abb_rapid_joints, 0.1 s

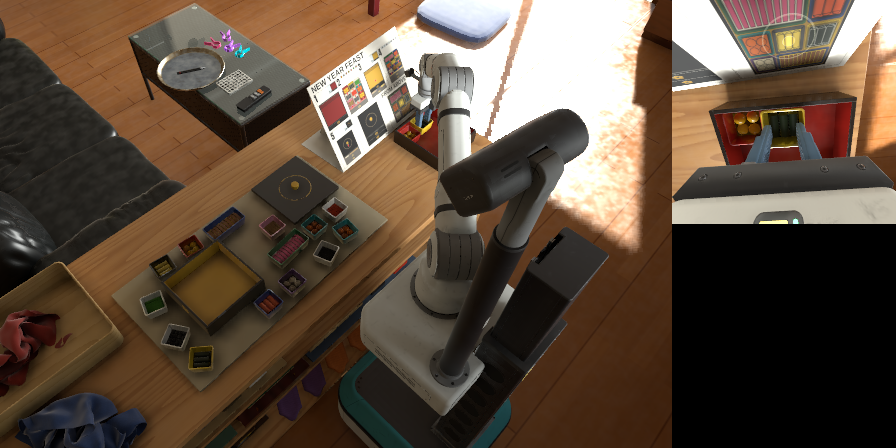R joints 47 61 65 0 54 -47, 535 -504 60, 0 0 -100, 0 -100 0, 34. Torso joints 494. Base. Camera -212 643 1308, 42 -41 -81, -70 -71 0
MoveAbsJ [46.7,60.7,64.6,0.0,54.4,-46.9], vmax, fine, tool0;
g_MoveTo 34.1;
Set_torso [493.8];
Set_base [0.0,0.0,0.0];

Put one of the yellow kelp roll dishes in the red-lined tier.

MoveAbsJ [46.7,61.8,64.6,0.0,53.2,-46.9], vmax, fine, tool0;
g_MoveTo 38.4;
